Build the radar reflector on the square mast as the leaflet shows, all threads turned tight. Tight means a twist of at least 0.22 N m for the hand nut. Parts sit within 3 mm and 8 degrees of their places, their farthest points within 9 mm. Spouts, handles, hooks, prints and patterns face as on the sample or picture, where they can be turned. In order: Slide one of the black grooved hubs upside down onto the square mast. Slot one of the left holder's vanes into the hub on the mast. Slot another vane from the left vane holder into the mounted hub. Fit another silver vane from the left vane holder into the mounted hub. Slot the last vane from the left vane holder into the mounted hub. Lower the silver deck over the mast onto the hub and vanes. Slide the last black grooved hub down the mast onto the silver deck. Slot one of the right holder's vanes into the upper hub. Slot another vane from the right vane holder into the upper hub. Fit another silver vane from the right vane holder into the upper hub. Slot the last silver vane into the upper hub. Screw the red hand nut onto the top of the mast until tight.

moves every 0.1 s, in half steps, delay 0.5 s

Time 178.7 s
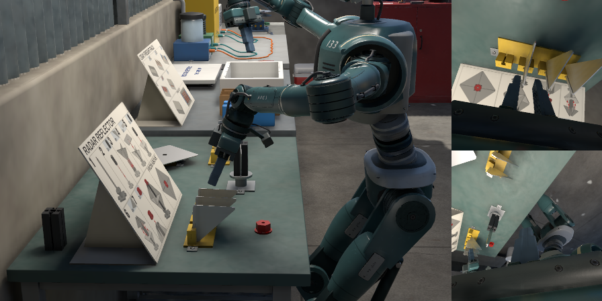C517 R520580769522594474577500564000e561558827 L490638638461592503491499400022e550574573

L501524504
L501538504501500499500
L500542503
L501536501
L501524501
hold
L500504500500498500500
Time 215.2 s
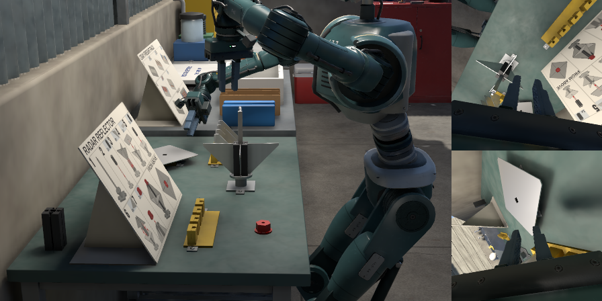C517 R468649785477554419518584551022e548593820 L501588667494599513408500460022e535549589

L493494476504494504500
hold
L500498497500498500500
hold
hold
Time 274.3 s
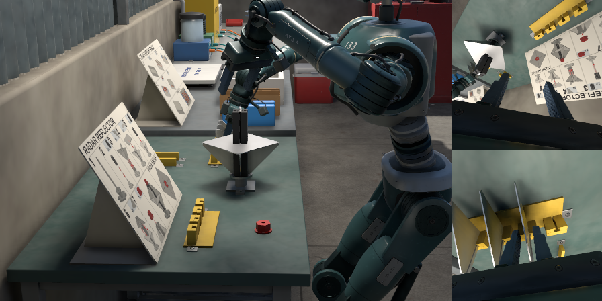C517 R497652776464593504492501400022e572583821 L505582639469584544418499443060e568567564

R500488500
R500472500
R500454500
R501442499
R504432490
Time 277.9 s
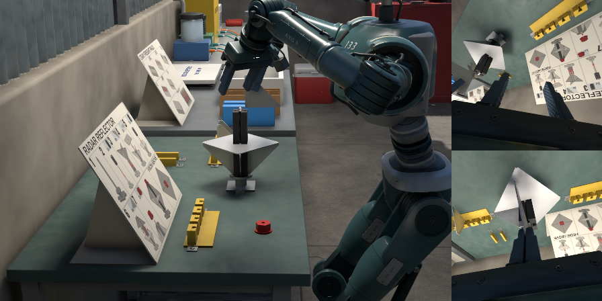C517 R518596705464593504492501400001e535551778 L505582639469584544418499443060e568567564

R500510500
R500508500
hold
R500502500
hold
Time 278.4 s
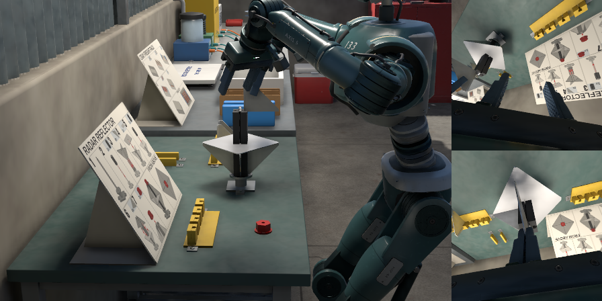C517 R517599705465593504491501400001e534553778 L505582639469584544418499443060e568567564

hold
R500510500
R500524500
R500542500
R501554501
R503560500
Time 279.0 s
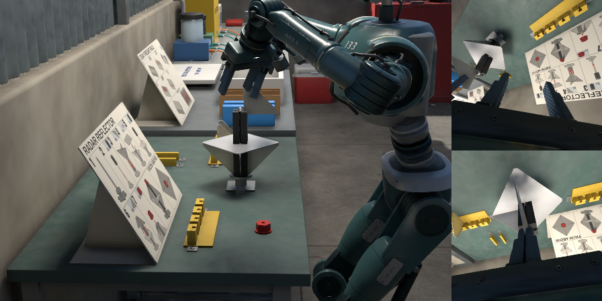C517 R517601705465593504491501400001e534554778 L505582639469584544418499443060e568567564

R501558499
R501550499
R503538500
R501524501500500500500
R501514501
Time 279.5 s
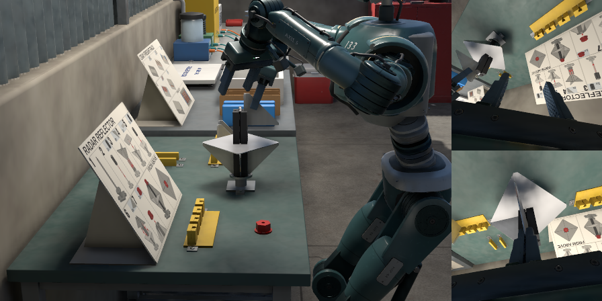C517 R517611705464593504491501400001e532559778 L505582639469584544418499443060e568567564

R501506499
hold
hold
R500502500500500500521
R501498501
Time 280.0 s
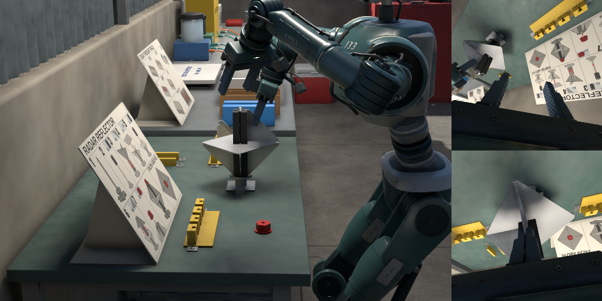C517 R517620705464593504491501400001e531564778 L505582639469584544418499443060e568567564

R503488500
R503472500
R503456500
R501446504
R500450514500504500500e513468513
R497462528500506500500
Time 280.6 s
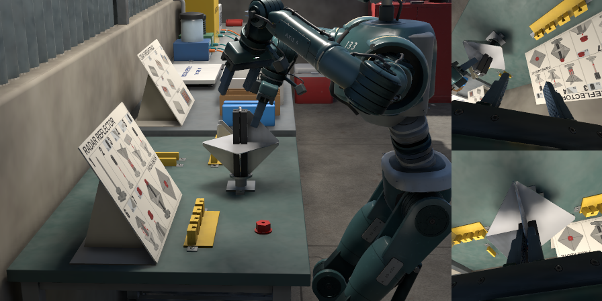C517 R518620705464593505491501400015e531564778 L505582639469584544418499443060e568567564

R491482545500510500500
R487500561500514500500
R483514579500516500500
R480522593500518500500
R479528600500520500500
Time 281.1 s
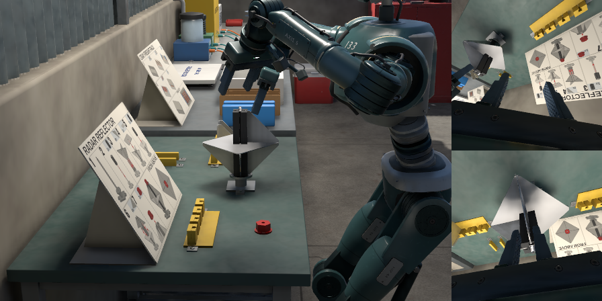C517 R518609707464593505489501401022e534557780 L505582639469584544418499443060e568567564

R477530602500520500500
R477532602500516500500
R477534602500510500500
R476536600
R474538599500498500500e573520554
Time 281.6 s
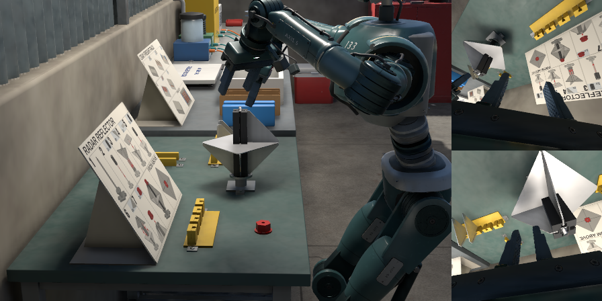C517 R514611727465593509476501403022e543562798 L505582639469584544418499443060e568567564

R473540598500492500500
R473542595500486503500
R474546593501480501500
R473548592501478501500
R474548585500478500500
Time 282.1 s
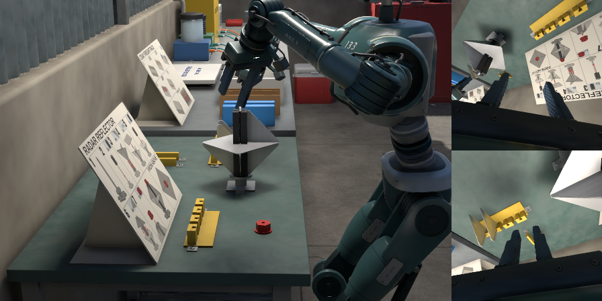C517 R508620753466593512467500406022e561569815 L505582639469584544418499443060e568567564

R479548575500480500500
R484544558501484501500
R490538541501488501500
R493528524
R496520510500498500500
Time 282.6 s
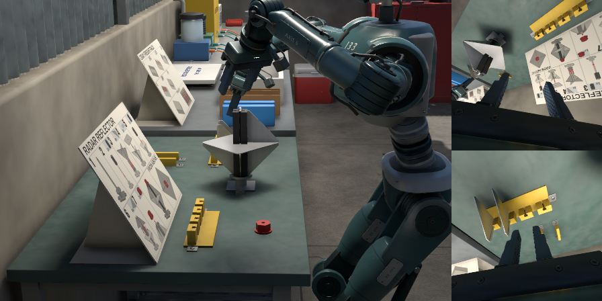C517 R501632778465593507481501402022e578575824 L505582639469584544418499443060e568567564

R497510503
hold
hold
R501500499
R501502499
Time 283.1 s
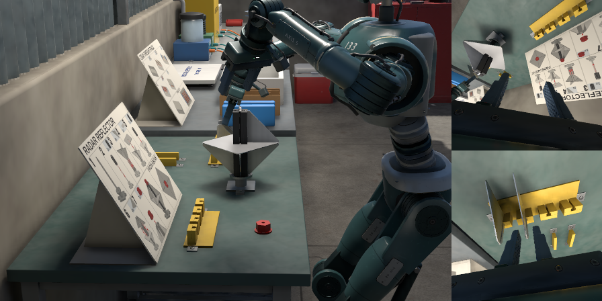C517 R498641790464593504492501400022e582577825 L505582639469584544418499443060e568567564

R501512501
R501524501
R503536500
R501542499
R500536500
R500522500500500500478
R500510500
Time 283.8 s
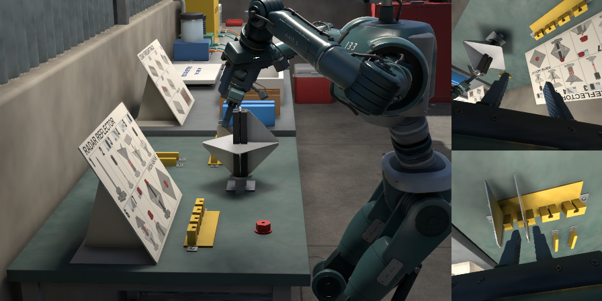C517 R498644790464593504492501400022e581578825 L505582639469584544418499443060e568567564

Re496496499
hold
R500496500
R500486500
R500472500
